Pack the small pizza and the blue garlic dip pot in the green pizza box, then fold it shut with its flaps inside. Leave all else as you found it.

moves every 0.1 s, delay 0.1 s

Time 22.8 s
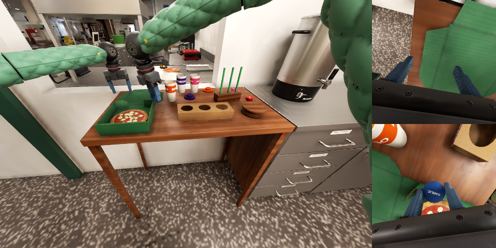C536 R462564389513598511566500425042e566468331 L402576434505600501599495510086e341527321 E502536

R471499505501504500500e464514510
R482499503501503500500e475512508
R493499501e486510507
Re491509507
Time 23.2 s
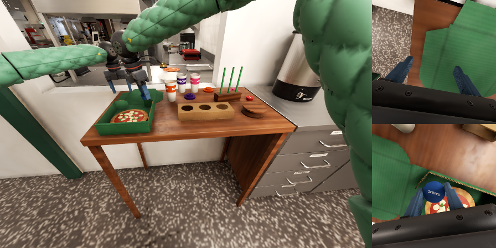C536 R451564392514598511561500421042e553470333 L402576434505600501599495510086e341527321 E502536

R501499499500500501500 L501498499
hold
hold
R500502499
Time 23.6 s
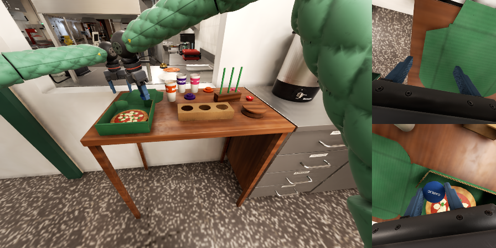C536 R450564392514599510561500421042e553471333 L402576434505600501599495510086e341527321 E502536

R501506499
R501513498
R501519498
R501524499e490516511
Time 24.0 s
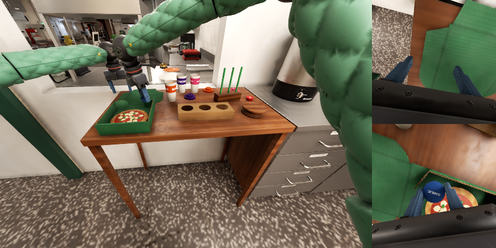C536 R450569392514599510561500421042e552472334 L402576434505600501599495510086e341527321 E502536

R501524499e490516511
R501521499e491516511
R501516499500500500510e492515510
R501510499e493512508
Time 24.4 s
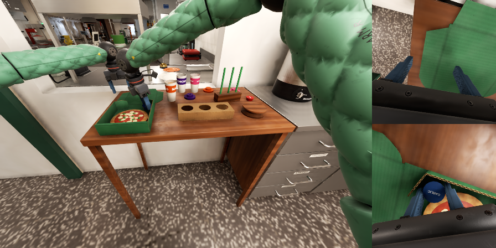C536 R450579392514598510561500421042e551475337 L402576434505600501599495510086e341527321 E502536

R501505498500500500506
R501502498
hold
hold
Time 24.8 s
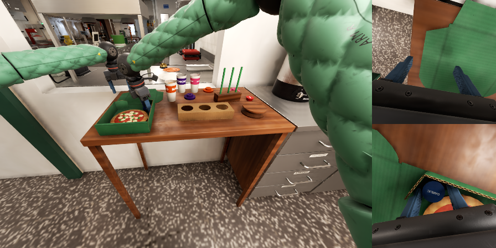C536 R450581391514598510561500421048e550477338 L402576434505600501599495510086e341527321 E502536

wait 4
R501498499500500500503
hold
R501498499
hold
hold
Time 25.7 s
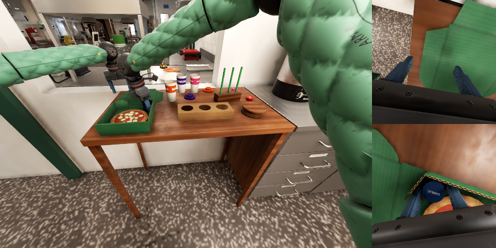C536 R450581391514598510561499421051e550477338 L402576434505600501599495510086e341527321 E502536

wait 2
R501493498
R500487498
R498478497
R497471497
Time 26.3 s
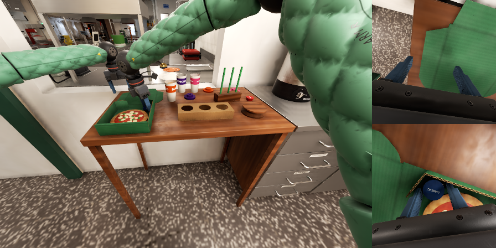C536 R450578391514598510561499421051e550476337 L402576434505600501599495510086e341527321 E502536

R497467503500498501500 L502498499
R498470513500495501506e496505504 L503497499
R498477527498488502500e496517512 L504498500
R498485539497481502514e497529520 L504499500
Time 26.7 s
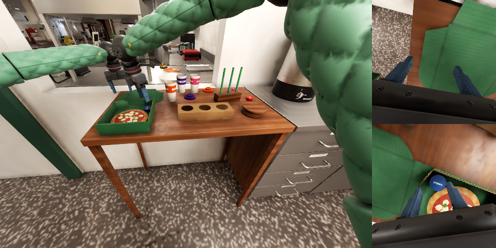C536 R448568393513599511564500423051e551474335 L402576434505600501599495510086e341527321 E502536

R499493547496474503500e498540527 L504501500
R500496548496470504508e497544529 L504502499
R501500547496468504500e495547528 L503503498500500501500
R503503546496467504507e491549527 L502503498
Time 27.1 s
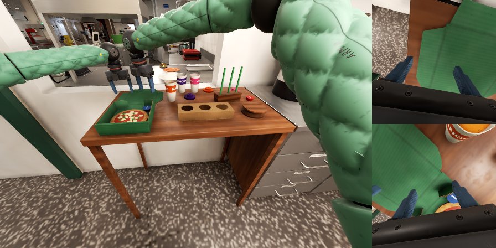C536 R448564414505600507589499454073e553485343 L404577434504600500599496510086e342527322 E502536

R505510544496468504500e488551525 L502502499
R508516542496469504504e487551523 L501503499
R511526535497474503500 L501503499
R512530526499482502500 L501503498
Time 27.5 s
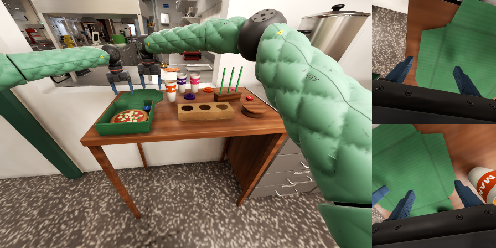C536 R449568430498600501600502493084e552502352 L404578434504600501599496510086e342527322 E502536

R511527515500490501500 L501502498
R508518508 L501500498
R504508502
R502502499500500500500
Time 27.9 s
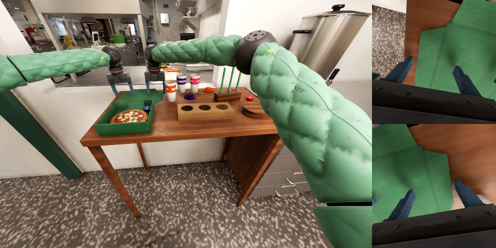C536 R453580439496600499599504510084e552512356 L404580434504600500599496510086e341528321 E502536

hold
hold
R500504499 L502504499
R500509500 L502509499
R500509499 L502509499
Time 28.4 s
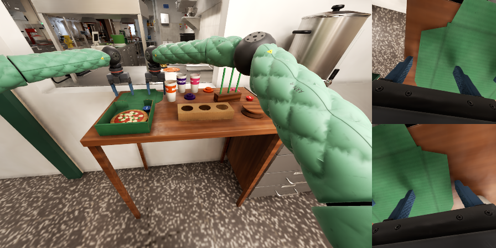C536 R453580439496600499599504510084e553513356 L404580434504600500599496510086e341528322 E502536

R500505499 L502504500
R498502498 L505502500
R495502498 L507502500
R492502498500500501500 L509502500
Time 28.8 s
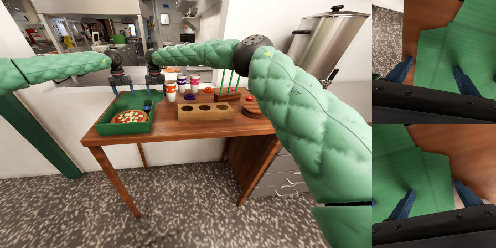C536 R453584439497600500599503510086e551515357 L404583434503600501599497510086e341529323 E502536

R491501497 L509501500500500499497
R493498498 L508498500
R494494497 L507494500
R494489497 L507489500
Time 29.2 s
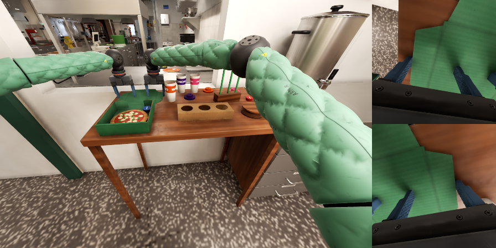C536 R451583439497600500599503510088e549515357 L406583434503600500599497511088e342529323 E502536

R493484496 L509484499
R491482495 L512482498500500499507
R489484494500500502506 L514483498
R494491495e486505500 L508490499
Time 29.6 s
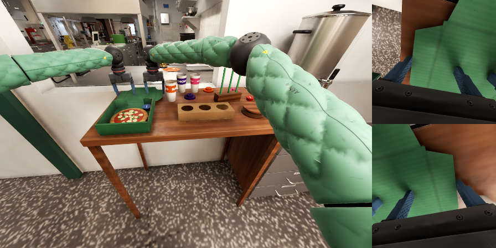C536 R451580439498600500599502510089e549513356 L406580434502600500599498511089e343527323 E502536

R500499496e494509502 L501497499e502503504
R505504498 L496504498
R507507498 L495506498
R506505499 L496505498
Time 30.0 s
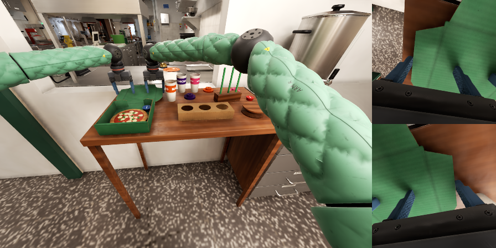C536 R452578439497600500599503510085e550512356 L406578434503600500599497511085e343527323 E502536

R504501499
hold
hold
hold
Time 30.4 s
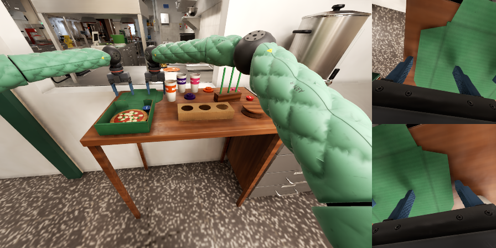C536 R453580439496600500599504510085e552512356 L404580434504600500599497511085e342528322 E502536

hold
R501504500500500501500 L500504500500500499500
R501508500 L500509500501501498500
R501509499500500501500 L501509500
R499505498 L502504499
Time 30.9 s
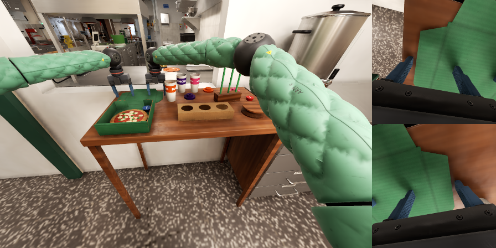C536 R453582439495600500599505510085e552514357 L404582434505600500599495510085e341529322 E502536

R497502498 L505502500
R494502498 L508502500
R491502498 L510502500
R490502498 L511502500
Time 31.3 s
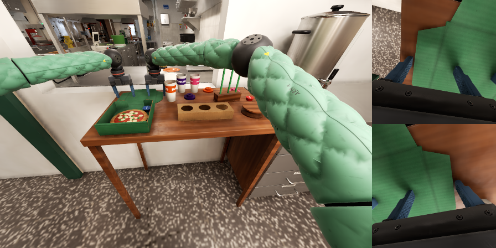C536 R452583439496600500599504510086e551515357 L405583435504600501599496510087e342529323 E502536

R493501498 L509502500
L508501500
L508501500500500497500
hold
R495500497500499503507 L508501500500500497506
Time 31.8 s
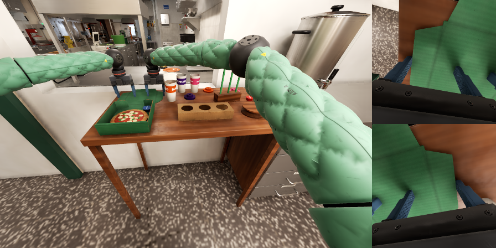C536 R451583440497600500599503510088e549515357 L406583435503600500599497511089e343529324 E502536

R495498497 L507498499
R495494497 L508494499
R494490497 L508490499
R493486496 L509486499
R491485495 L511484498
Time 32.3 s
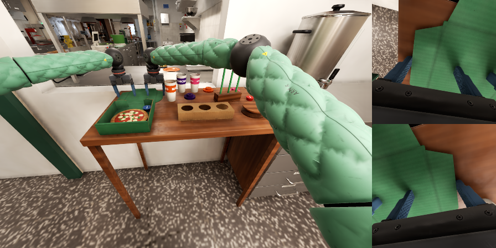C536 R451582439496600500599504510089e550514356 L406582435504600500599496511089e343529323 E502536

R490486495 L512485498e510496510
R488488495 L514488499
R487491495499500503490 L515490500
R486494495499500504492 L515493500500501497490
